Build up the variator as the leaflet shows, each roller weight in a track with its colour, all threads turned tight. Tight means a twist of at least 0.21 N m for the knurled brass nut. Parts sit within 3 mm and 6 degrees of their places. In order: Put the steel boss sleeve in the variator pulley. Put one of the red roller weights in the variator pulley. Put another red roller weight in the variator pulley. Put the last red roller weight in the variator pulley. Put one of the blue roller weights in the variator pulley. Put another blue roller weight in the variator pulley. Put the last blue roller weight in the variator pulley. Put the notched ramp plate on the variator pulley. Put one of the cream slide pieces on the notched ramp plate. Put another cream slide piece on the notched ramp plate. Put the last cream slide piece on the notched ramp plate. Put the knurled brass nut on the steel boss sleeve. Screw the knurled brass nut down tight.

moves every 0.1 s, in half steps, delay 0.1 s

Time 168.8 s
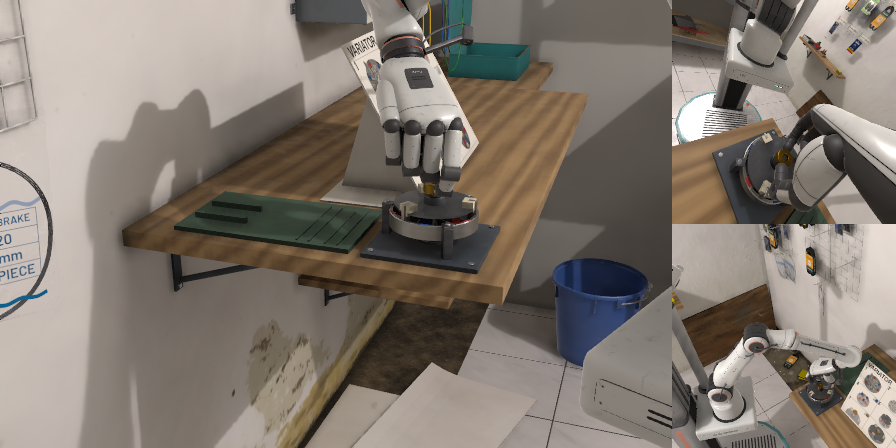C522 R534596523501600500520500402013t525542654i525589657m509564589r486561580l469560572e583491482

R500496500
Rt500507497i501492496
Rt500502499i500497499
Rt500499500i500501500
R502496501502498501500t500499500i500501500
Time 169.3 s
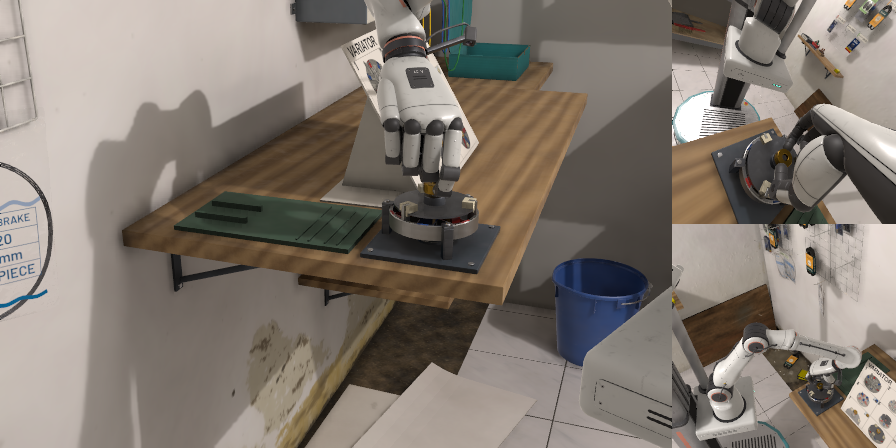C522 R534596523500600500520500402014t525542654i525590657m509564589r486561580l469560572e583491482

R502496501500496500500t500498500i500501500
R502498501500486500500t500498500i500501500
R502500501500468500500t499495500i499505499m500499503r500499502l500499502
R503500499500434500500t499497500i499505499m500499508r501496504l500500504
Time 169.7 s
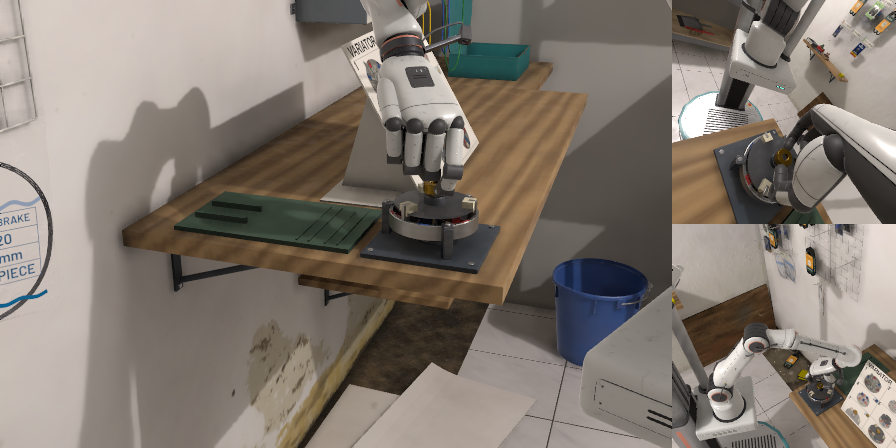C522 R534596523500600500528500404018t525539654i524593657m509564589r486560580l469560572e583491482

R505500496500402500500m500497510r500498508l500498505
R503498495500386500500i500501500m500499510r500499506l501497508
R503498495501384498500i500499500m499500507r500500504
R504498498502384497500m499501505r500500503l501498504
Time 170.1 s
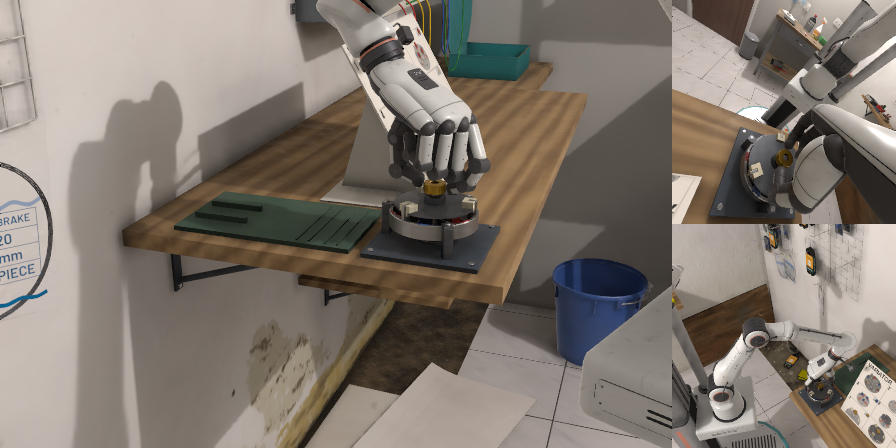C522 R534596523498600499591501458021t524537654i524597657m509562603r486557588l469556582e577490473

R506498499502386497500r500500503l501500502
R506498499501384498500r500500503l501500502
R504498501501386498500r500500503
R504498501503386499500r500500503
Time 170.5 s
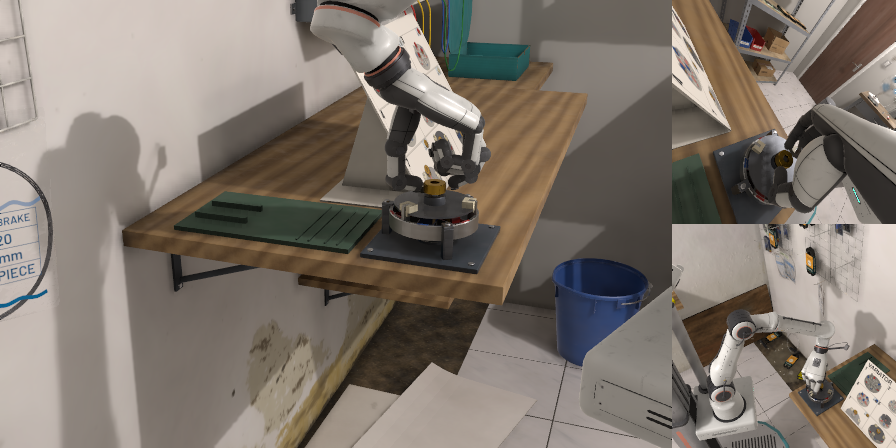C522 R535596523499600499595501532021t524537654i524597657m508562605r486557592l470556584e582483463

R504498501502386501500
R504498501502390501500
R503498499502394501500
R503500499501400503500
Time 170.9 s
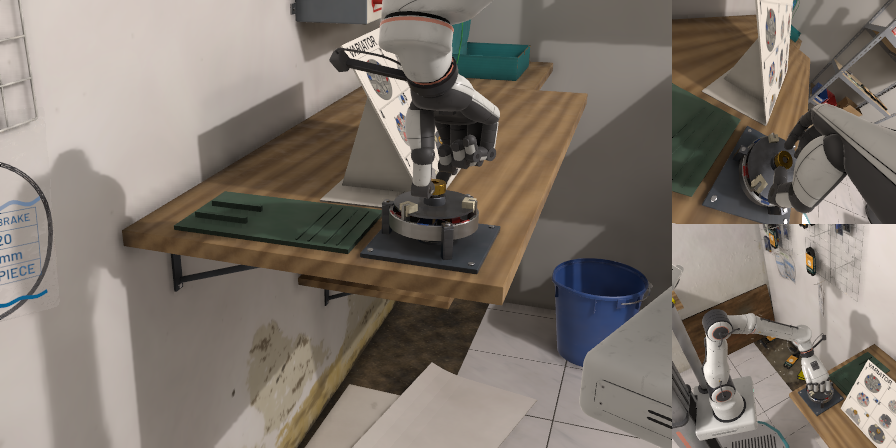C522 R535596524501600499537500593021t524537654i524597657m508562605r486557594l470556584e600475450

R503500499501408503500
R501498498501416503500t501504501i501495500
R501498498501434503500t501505501
R500498500501448503500t500504500i500495500
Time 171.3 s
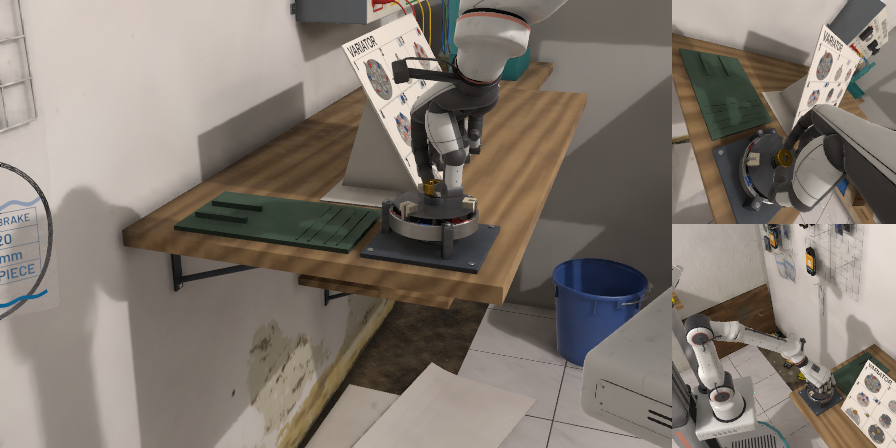C522 R535596523501600499471501596018t524539655i524594657m508562605r486557594l470556584e616473442

R500496500501472503500t500502500i500495500
R502496501t499497500i500495500
Rt499499499i500498499
R502500501501506503500t500505498i501495497m500500498r500500497l500500498
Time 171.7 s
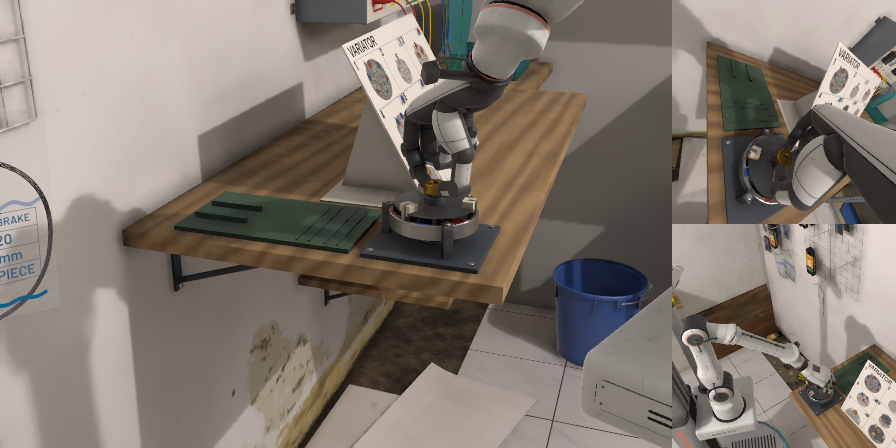C522 R535596524501600500454500589016t524539655i524590657m508562605r486557594l470556584e619473440

R503500499499522502500t501509496i502491495m500500495r500500496l501500496
R504500498500540500500t501506498i501494497r500500496l501501496
R503498499501558498500t501506498i501494497m500500495r500500496l501501496
R503498499501576498500t501507498i501493497m501500496r500500496l501501497
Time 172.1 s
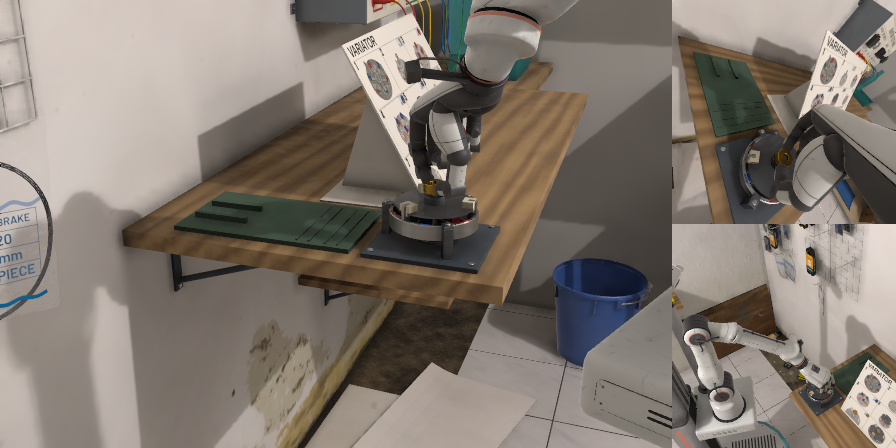C522 R535596523500600500475500597013t524541654i525589656m509562600r486557590l470556580e617473441

R501498498501590498500t501508497i501492497m501500496r500501496l500501497
R500498500501598498500t501509496i501491496m500500496r500501496l500501497
R500498500501600498500m500500496r499501496l500501497
R498498499498602499500t502512496i502490496m500500496r499501496l500501497
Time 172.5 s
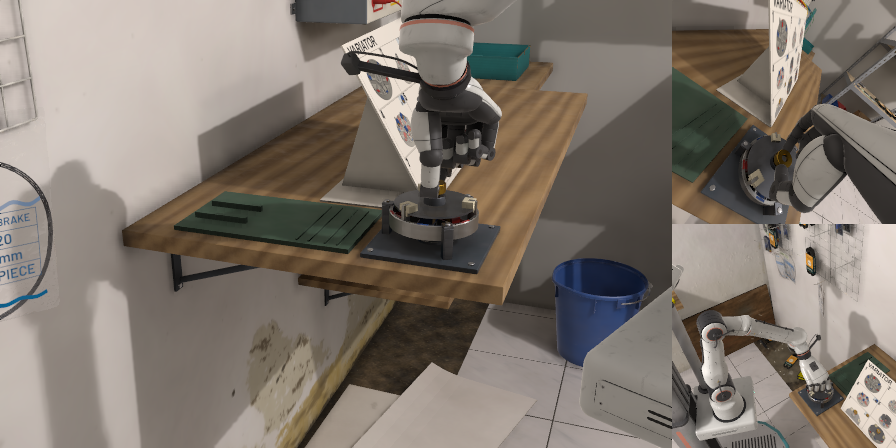C522 R536596523499600501543500590013t524540654i525587656m509562594r486558584l470558576e605474448

R498498499498602499500m500501496l500501497
R498498499498602499500r500502498l500501498
R497498501496604499500
R497498501496602499500t503512496m500501499r500502498
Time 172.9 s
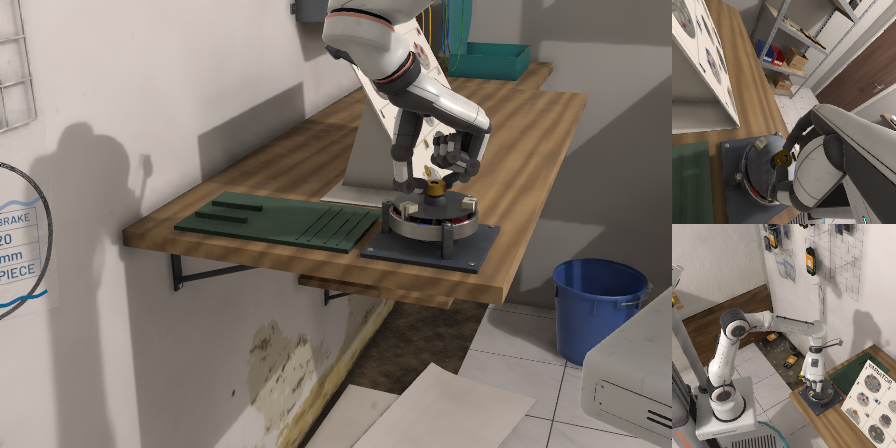C522 R535596522500600501597500524013t523541654i525588656m509563590r486560581l469559573e583483462

R498498503497600501500
R498498503499602502500
R498498503498602503500
R497498505498602503500
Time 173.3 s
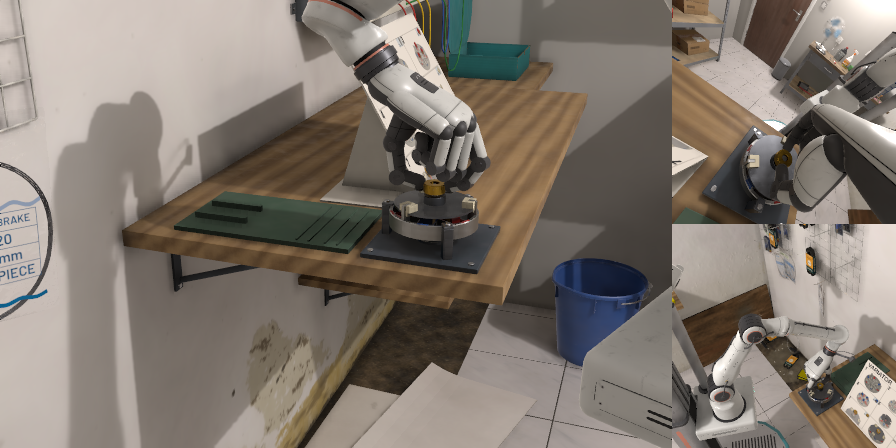C522 R535596522501600502590500457013t523542654i525588656m509564589r486561579l469559572e577489471

R498498506498602503500
R498498506498602503500
R501498506498592503500
R501498506498554506500
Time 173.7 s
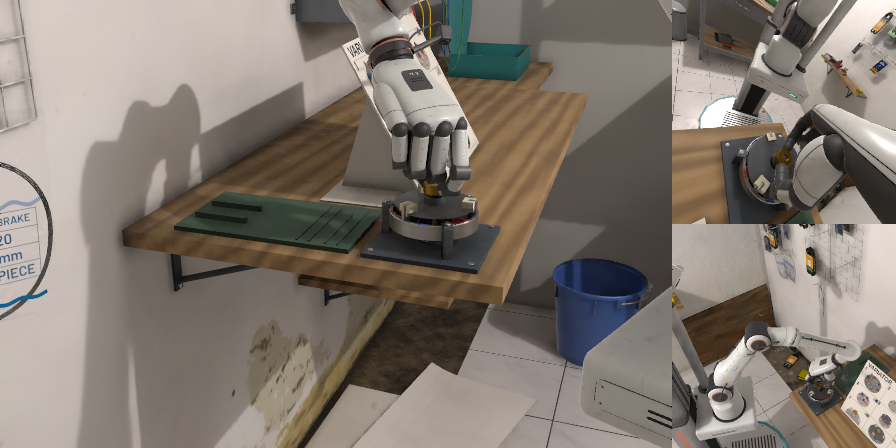C522 R534596523502600501535500406013t524542654i525589657m509564589r486561579l469559572e580492481

hold
R501498503499502504500
hold
R502498504
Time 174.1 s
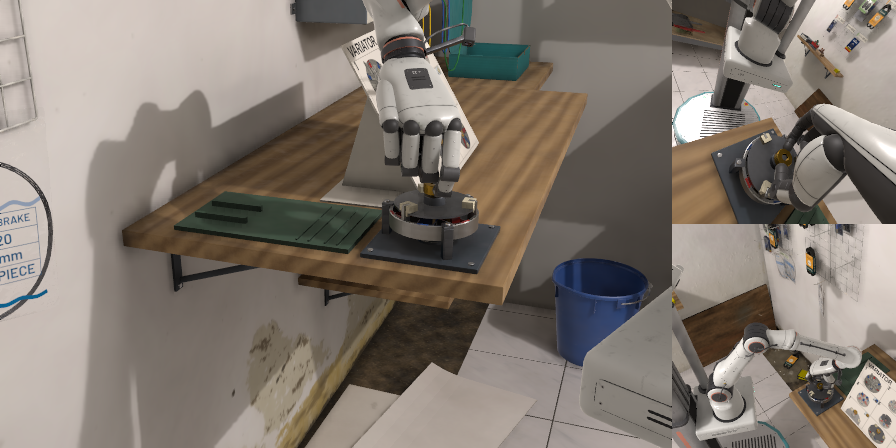C522 R534596523501600500519499402013t524542654i525589657m509564589r486561579l469559572e583491482

Rt501507497i501492497
R502498504501498503500t500502499i500497499
Rt500499500i500501500
Rt500499500i500501500
R501498503502494501500t500498500i500501500
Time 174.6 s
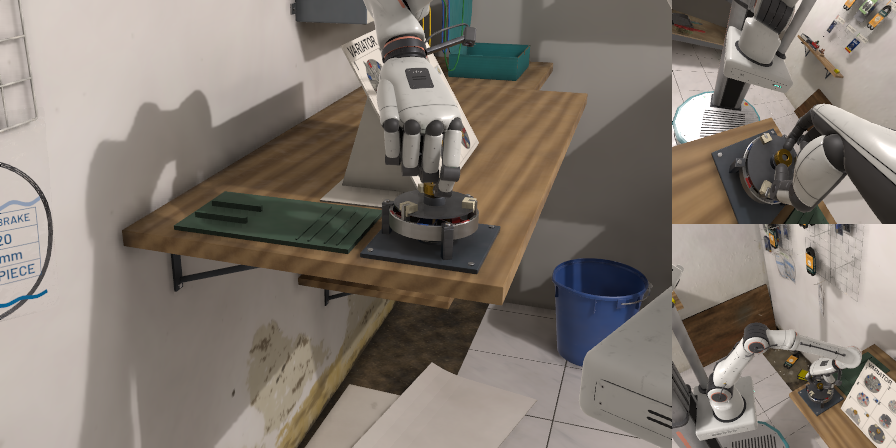C522 R534596523501600500520499402014t524541654i525590657m509564589r486561579l469559572e583491482

R502498501502482501500t500497500i500501500
R503498499499466502500t500495500i500504499m500499503r500499502l500499502
R503498499499430502500t500497500i499505499m500499508r500499505l501497504
R502500497500400500500m500499508r500498505l501496506
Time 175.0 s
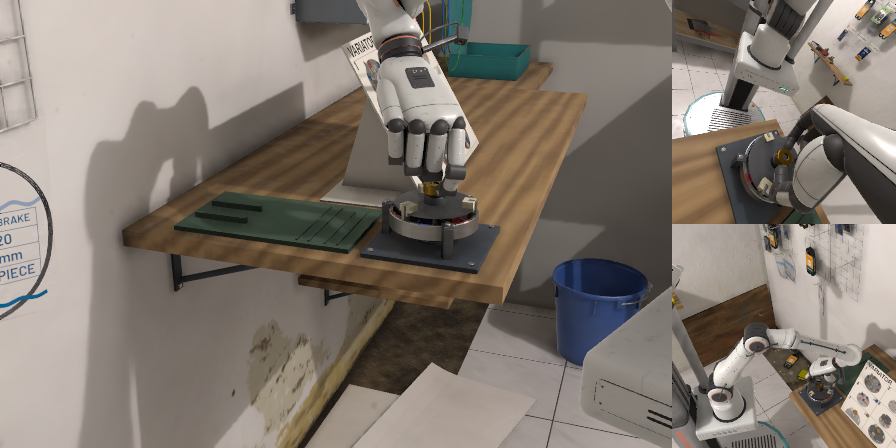C522 R534596523500600500533500406019t524538654i525594657m509563590r486560580l469559573e582492482

R503500495501386498500i499501500m500500509r500498509l501498507
R505498496501386498500i500499500m500500508
R504498498501384498500m500499506r500499506l501500505
R504498498501384498500
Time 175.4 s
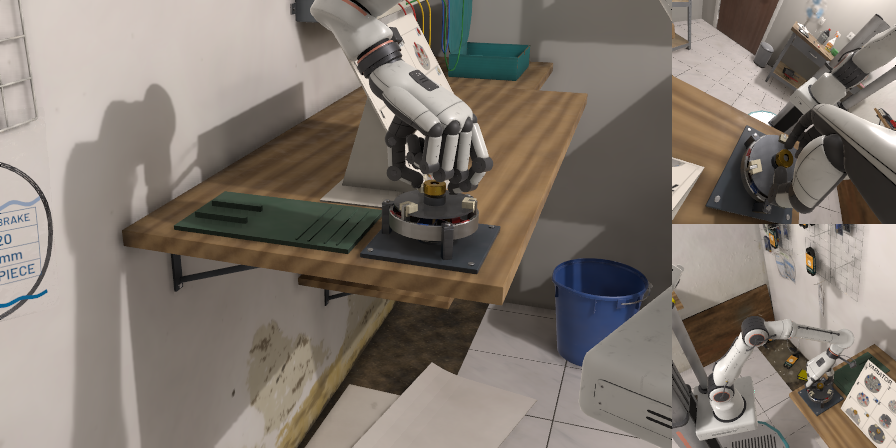C522 R535596523499600500591501459022t524537654i524597656m509562602r486557590l470556581e577490473

R506498499501386498500m500500502r500500502l500500502
R504498501503386499500l500500501
R504498501503384499500
R504498501503386499500
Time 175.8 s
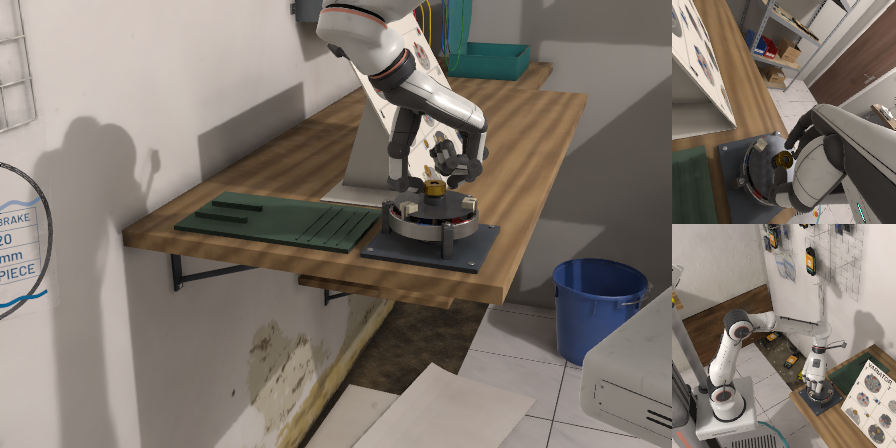C522 R535596523499600499590501544021t524537654i524596656m509562605r486557593l470555584e586481459

R503498499500390500500
R503500499500394500500
R503500499501400503500
R501498498501406503500
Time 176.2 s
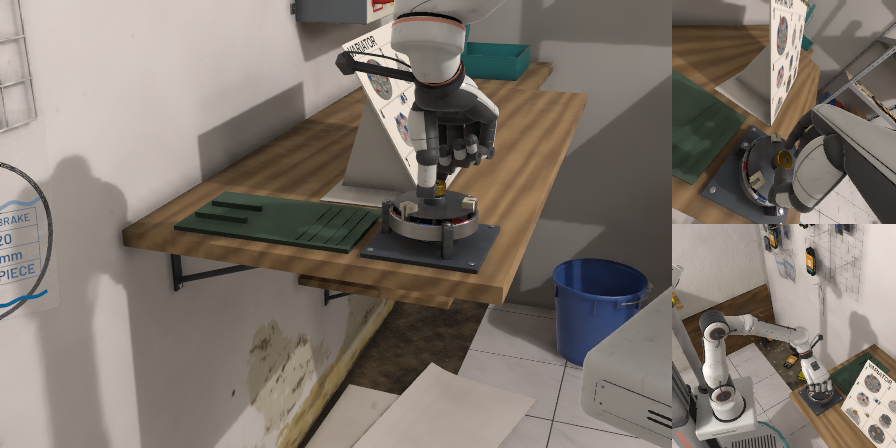C522 R535596524501600499517501598021t524537654i524596656m509562606r486557593l470555584e610474446

R501498498501416503500t501505500i501495500
R501498498501434503500
R501498498499452504500i500495500
R502496501499474504500t499497500i500495500
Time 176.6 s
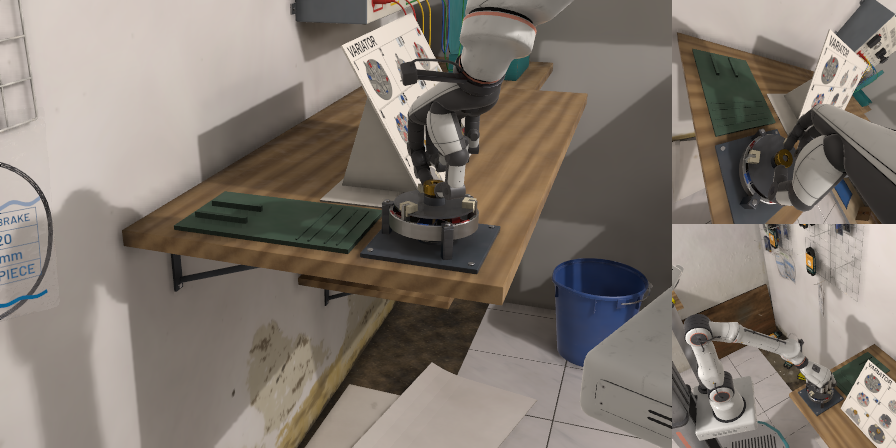C522 R535596523502600500465501594016t525540655i525593656m509562606r486557593l470555584e617473441

Rt499497500i500499500
R502498501501502503500t500503498i501497498m500500498r500500499l500500499
R501500498502506501500t500508497i501493496m500499495r500500496l501501496
R501500498500524500500t501510497i502492496
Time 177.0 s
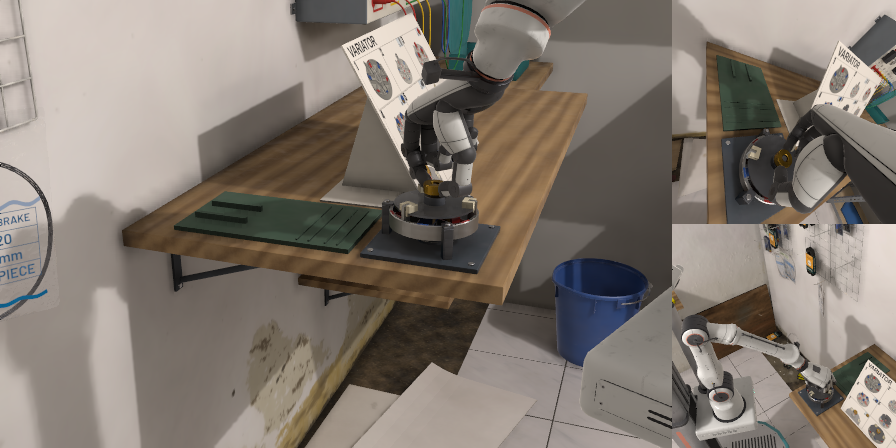C522 R535596524500600500455500589016t524539654i525590656m509562605r486557593l470555584e618473440

R503498499500542500500t501508498i501492497m500500495r500500496l501501496
R503498499500558500500t502510497i502490496m500500495r500500496l501501497
R501498498501576498500i501489496m500500496r500500496l501501497
R501498498501590498500t501511497m500500496r499501496l500501497
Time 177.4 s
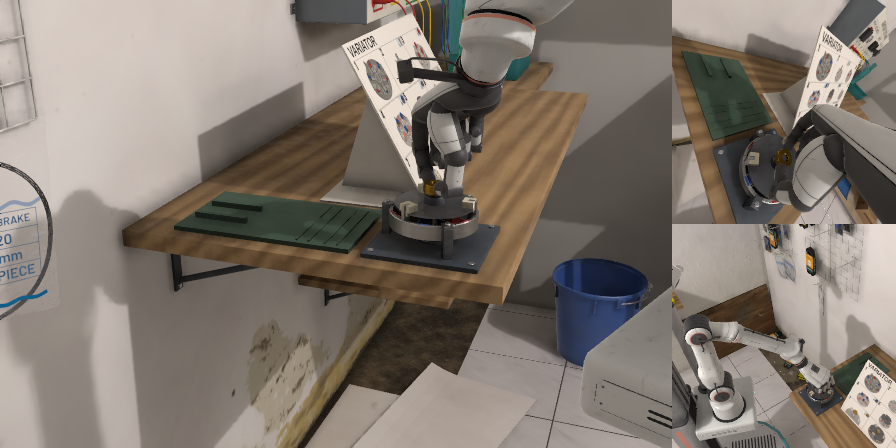C522 R535596523499600499483500598013t524541654i525589656m509562598r486557588l470557579e616473442

R500498500501598498500m500500496r499501496l500501497
R500498500499602497500i502490496m500500496r500501496l500501497
R500500500498602499500m500501496r500501497l500501497
R500500500498602499500
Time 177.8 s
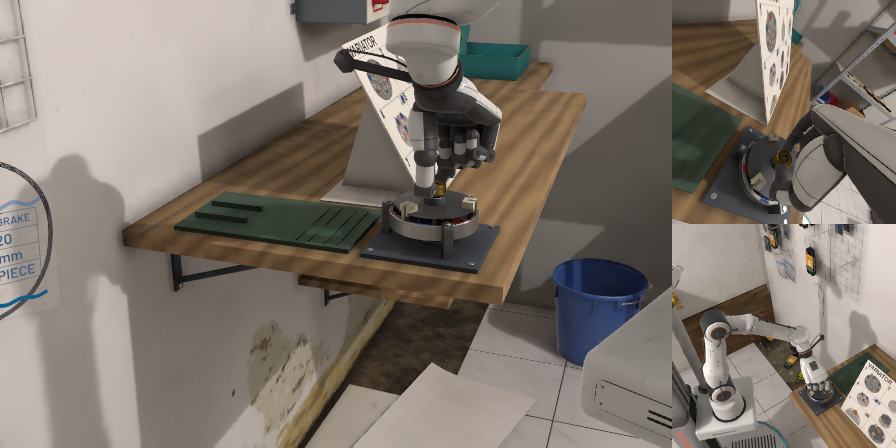C522 R535596523499600501553500585013t524541655i525588656m509561593r486558583l470558575e599476451

R500500500497604498500t502511496m500502498r499502498
R499500502497602498500
R499500502497602501500
R497500501497604501500
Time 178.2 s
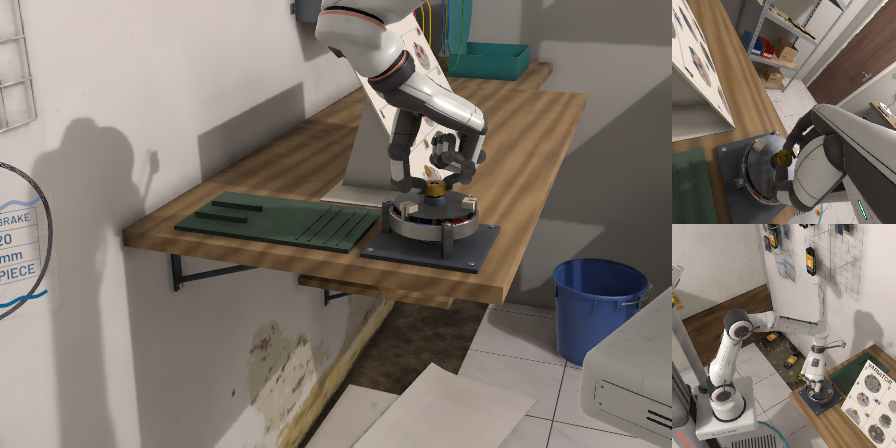C522 R535596522500600501597500523014t523541655i525588656m509564589r486560580l469559573e582483462

R498500503497602501500
R498500503496602502500
R498500503498602503500
R498498506498602503500
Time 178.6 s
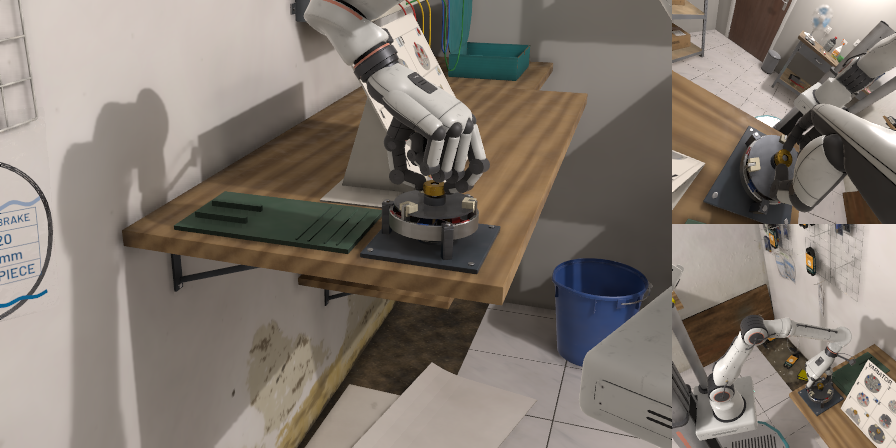C522 R535596522501600501585500447013t524542654i525589657m509564589r486560580l469559573e576491475

R498498506498602503500
R499498504498590503500
R501498506499552504500
hold
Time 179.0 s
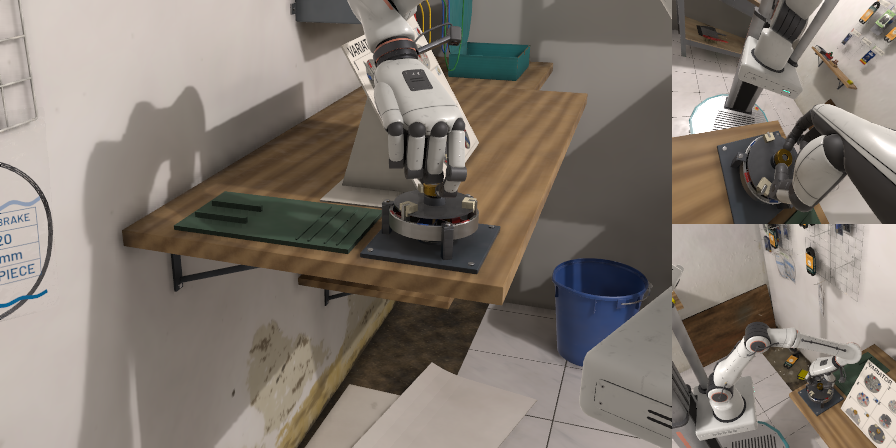C522 R534596523502600500527500404013t524542654i525589657m509564589r486560580l469559573e582492482

R501498503
hold
Rt501506498i501492497r500501499
Rt500501499i500498499r500500499
R501498503501498503500t500499500i500501500r500499500
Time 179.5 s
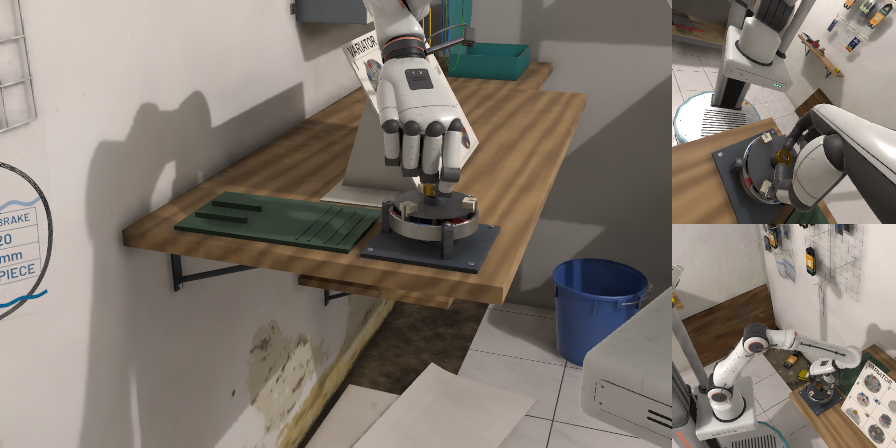C522 R534596523501600500519500402013t524542654i525590657m509564589r486560580l469559573e583491482

Rt500499500i500501500r500499500
R502500501499494502500t500498500i500501500
R502498501499482502500t500497500i500501500r500501500
R503498499500462500500t499496500i499505499m500499504r500499502l500499502
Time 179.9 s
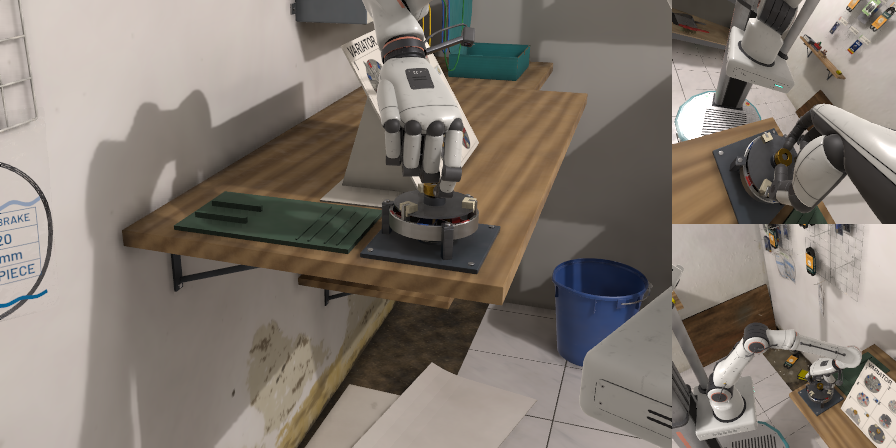C522 R534596523500600500523500403017t524540654i525592657m509564589r486559580l469559573e583491482

R502498497500426500500m500499508r500496504l501496504
R502500497500398500500m500499508r500498508l501498507
R503500495501386498500i500501500m500500509l501499505
R505498496501384498500i500499500m500499508r500500504l501500503
